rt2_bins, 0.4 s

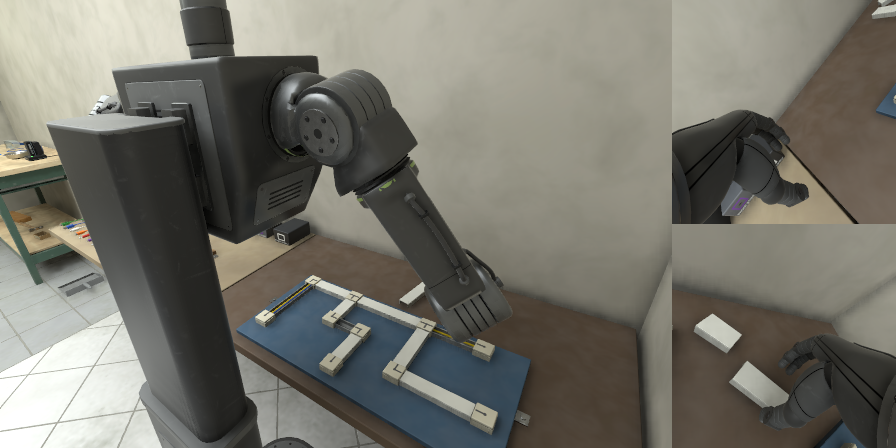R 461 -273 27, 0 1 -100, 66 -75 -1, 50, tips 13 8 104, 20 71 105, 5 70 106, -8 34 56, -18 33 50. L 360 320 141, 0 0 -100, -97 26 0, 50, tips 13 -8 104, 20 -70 105, 6 -70 105, -8 -34 55, -18 -33 50. Base. Camera -282 -465 580, 72 56 -42, 60 -80 -5

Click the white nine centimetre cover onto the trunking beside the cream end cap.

0 128 127 114 127 128 128 146 128 132 128 128 123 128 128 122 128 128 128 128 128 128 128 128 128 128 128 128 128 95 128 128 128 128 128 128 128 128 128 128 128 128 128 128 128 128 128 128
